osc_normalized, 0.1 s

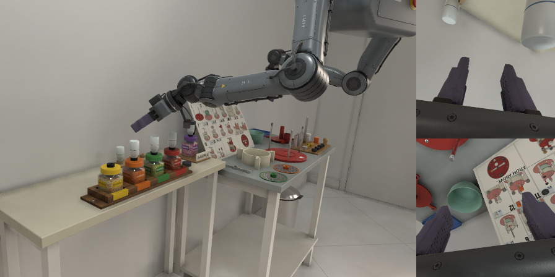R 545 -85 1051, 28 0 -96, 0 100 0, 94. L 333 621 995, 45 64 -62, -83 56 -2, 44. Base. Camera -638 964 1220, 82 -52 -24, -52 -85 7

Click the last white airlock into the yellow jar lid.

[0.000, 0.000, 0.000, 0.000, 0.000, 0.000, -1.00, 0.135, 0.000, -0.047, -0.104, 0.074, 0.012, 0.05, 0.000, 0.000, 0.000]
